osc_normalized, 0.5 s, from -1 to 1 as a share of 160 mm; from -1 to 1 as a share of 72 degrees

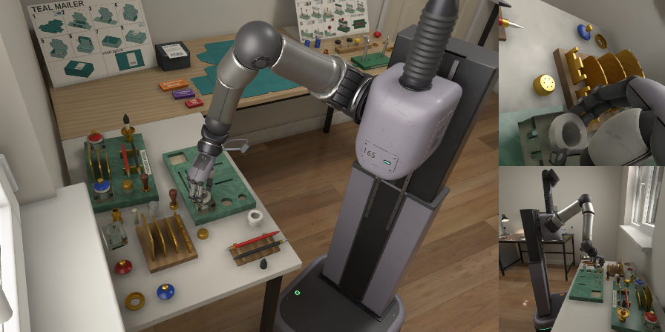R 359 -336 72, 0 0 -100, 97 26 0, 34, tips 13 15 105, 20 61 105, 5 61 105, -8 36 47. Base. Camera 880 254 854, -58 -49 -65, -68 73 6

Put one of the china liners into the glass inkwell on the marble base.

[0.000, -0.001, -0.031, 0.000, 0.000, 0.000, 0.53, -0.006, -0.037, 0.013, 0.005, 0.024, 0.001, 0.001, 0.023, 0.002, 0.000, 0.000, 0.000, 0.000, 0.000, 0.000]
